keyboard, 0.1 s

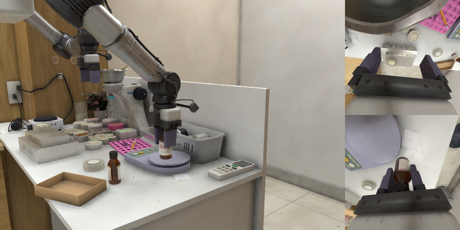R -26 248 871, 0 100 0, 60 0 -80, 37. L -351 85 1269, 0 100 0, 61 0 -79, 94. Camera 364, 0 19 98, 100 2 0

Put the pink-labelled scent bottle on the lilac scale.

R> d2 f1 w22 x4
